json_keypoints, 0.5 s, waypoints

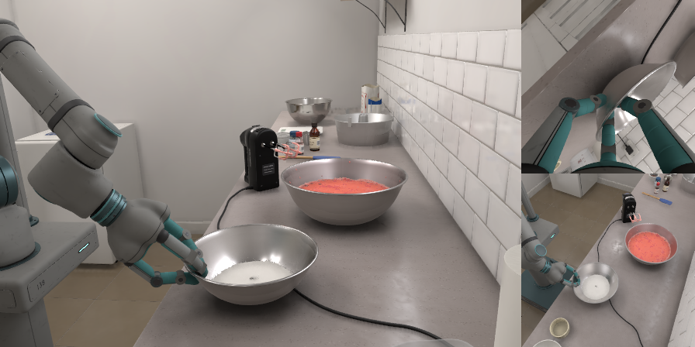R 550 -153 58, 62 28 -73, 67 30 68, 0, tips 0 -13 179, 7 5 178, -7 5 178. Camera 787 -850 451, -15 95 -28, 99 14 -5
{"arm": {"points": [475.2, -187.2, 145.7, 542.9, -156.5, 51.0, 556.3, -150.4, 64.6], "thumb": [0.0, -12.6, 178.6], "index": [7.1, 4.9, 177.9], "middle": [-6.5, 4.7, 177.8]}}

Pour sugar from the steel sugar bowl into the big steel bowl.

{"arm": {"points": [478.7, -184.2, 180.6, 541.1, -154.7, 80.8, 565.5, -143.4, 106.2], "thumb": [0.0, 10.7, 164.1], "index": [-19.4, -10.8, 156.3], "middle": [19.0, -11.1, 156.3]}}
